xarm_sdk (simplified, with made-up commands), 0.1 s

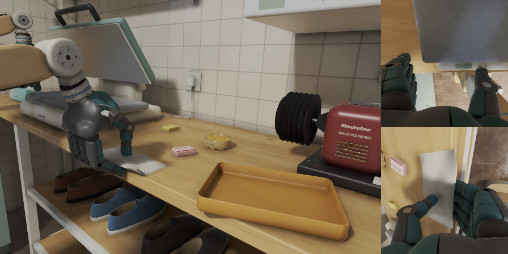R 425 -357 879, 46 0 -89, -89 0 -46, 31, tips 0 -31 181, 43 26 184, 14 26 184, -14 26 184, -43 26 184. L 500 420 995, 0 0 -100, 0 -100 0, 156, tips 0 97 180, 43 -93 183, 14 -93 183, -14 -93 183, -43 -93 183. Camera 68 -901 1115, 74 63 -24, 65 -76 3
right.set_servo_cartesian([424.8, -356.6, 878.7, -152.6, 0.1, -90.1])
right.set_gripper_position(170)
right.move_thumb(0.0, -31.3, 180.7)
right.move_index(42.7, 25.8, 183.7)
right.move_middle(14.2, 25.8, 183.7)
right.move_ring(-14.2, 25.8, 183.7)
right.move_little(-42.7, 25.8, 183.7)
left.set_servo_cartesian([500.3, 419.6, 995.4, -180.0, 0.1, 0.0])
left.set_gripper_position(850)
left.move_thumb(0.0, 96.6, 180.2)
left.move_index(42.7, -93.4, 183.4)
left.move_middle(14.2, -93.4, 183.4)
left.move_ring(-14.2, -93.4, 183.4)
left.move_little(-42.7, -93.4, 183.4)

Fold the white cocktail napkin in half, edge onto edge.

right.set_servo_cartesian([423.5, -357.0, 879.3, -153.7, -0.2, -90.1])
right.set_gripper_position(147)
right.move_thumb(0.0, -29.3, 180.7)
right.move_index(42.7, 24.8, 183.7)
right.move_middle(14.2, 24.8, 183.7)
right.move_ring(-14.2, 24.8, 183.7)
right.move_little(-42.7, 24.8, 183.7)
left.set_servo_cartesian([500.2, 419.5, 995.4, -179.9, 0.1, 0.0])
